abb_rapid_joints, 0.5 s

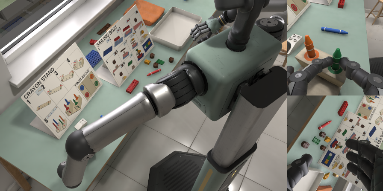R joints 77 91 -101 117 -29 22 45, 459 -301 263, 34 69 -64, 14 64 75, 56, tips 0 -48 145, 23 26 146, 0 26 147, -23 27 147. L joints 37 78 -121 74 49 49 158, 336 451 78, 47 -76 -45, -84 -53 1, 8, tips 0 15 145, 23 -78 145, 0 -10 146, -23 -79 145. Torso joints 825. Base. Camera -328 697 1336, 47 -39 -79, -60 -80 3
T_ROB_R: MoveAbsJ [77.1,91.2,-100.6,116.7,-29.4,21.8,44.8], vmax, fine, tool0;
T_ROB_R: g_MoveTo 56.2;
T_ROB_R: Set_thumb [0.0,-47.8,145.1];
T_ROB_R: Set_index [23.0,25.7,146.3];
T_ROB_R: Set_middle [0.0,26.1,146.7];
T_ROB_R: Set_ring [-23.0,26.6,146.9];
T_ROB_L: MoveAbsJ [37.2,77.7,-120.6,73.7,48.6,48.9,157.6], vmax, fine, tool0;
T_ROB_L: g_MoveTo 7.7;
T_ROB_L: Set_thumb [0.0,15.4,144.6];
T_ROB_L: Set_index [23.0,-77.6,145.0];
T_ROB_L: Set_middle [0.0,-10.0,146.2];
T_ROB_L: Set_ring [-23.0,-78.6,144.7];
Set_torso [824.9];
Set_base [0.0,0.0,0.0];

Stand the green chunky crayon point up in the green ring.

T_ROB_R: g_MoveTo 56.0;
T_ROB_R: Set_index [23.0,25.8,145.8];
T_ROB_R: Set_middle [0.0,26.5,146.9];
T_ROB_R: Set_ring [-23.0,26.4,147.0];
T_ROB_L: MoveAbsJ [36.9,77.4,-120.4,73.3,48.8,48.7,157.8], vmax, fine, tool0;
T_ROB_L: g_MoveTo 9.3;
T_ROB_L: Set_thumb [0.0,16.4,144.6];
T_ROB_L: Set_index [23.0,-78.4,145.2];
T_ROB_L: Set_middle [0.0,-10.6,146.2];
T_ROB_L: Set_ring [-23.0,-78.6,144.9];
